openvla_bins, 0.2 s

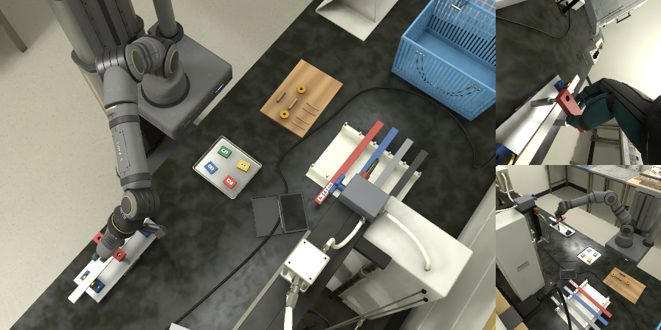R -329 198 1161, -25 18 95, -63 71 -30, 19, tips 12 23 104, 18 55 105, 4 56 105. Base. Camera 1222, 0 -37 -93

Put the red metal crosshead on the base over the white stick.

128 130 132 128 127 128 14 128 128 128 128 128 128 128 128 128 128 128 128
